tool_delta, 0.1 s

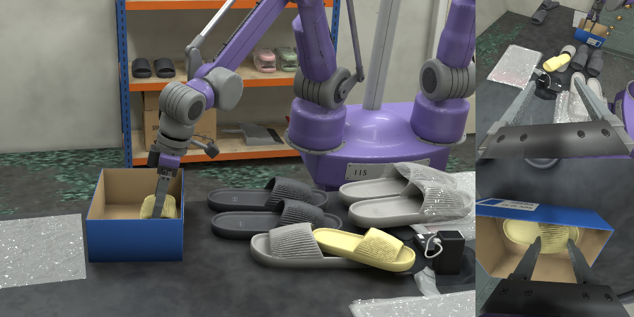R -155 627 1226, -24 97 2, 7 4 -100, 51. L 534 395 1212, -73 64 -25, -47 -20 86, 80. Camera 1425, 1 38 92, 100 -2 0

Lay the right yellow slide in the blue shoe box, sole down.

R507500521500500500495 L500500500
